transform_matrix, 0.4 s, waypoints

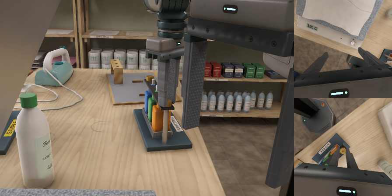R 482 200 1004, 0 0 -100, 67 74 0, 24. L 443 598 1110, 0 0 -100, 50 -86 0, 128. Base. Camera 545 895 1278, -1 -93 -36, -100 0 3
right matrix: -0.743 0.669 -0.001 0.482 0.669 0.743 0.004 0.200 0.003 0.002 -1.000 1.004; gripper: 0.024
left matrix: 0.864 0.503 0.001 0.443 0.503 -0.864 0.000 0.598 0.001 0.000 -1.000 1.110; gripper: 0.128
base: 0.000 0.000 0.000

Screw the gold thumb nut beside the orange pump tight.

right matrix: 0.184 0.983 -0.003 0.483 0.983 -0.184 0.002 0.200 0.001 -0.003 -1.000 1.004; gripper: 0.015
left matrix: 0.864 0.503 0.000 0.443 0.503 -0.864 0.000 0.599 0.000 0.000 -1.000 1.110
